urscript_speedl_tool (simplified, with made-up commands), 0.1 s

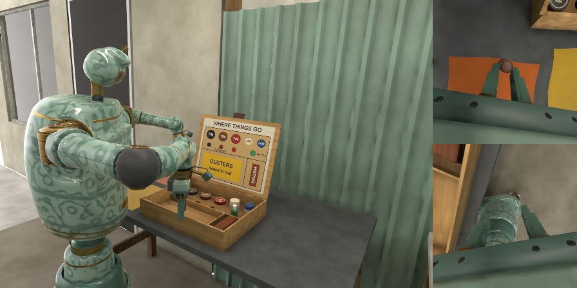R -97 439 855, 1 100 0, 3 0 -100, 53. L -162 471 1529, 28 92 -27, -72 1 -69, 20. Base. Camera 599, 1 23 97, 100 -4 0

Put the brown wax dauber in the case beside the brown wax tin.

right: speedl(in_tool([0.000, 0.000, 0.000, 0.00, 0.00, 0.00]), a=5)
right: rq_move(131)
left: speedl(in_tool([0.017, 0.187, -0.031, 0.09, 0.00, -0.25]), a=5)
left: rq_move(222)
set_base([0.000, 0.000, 0.00])
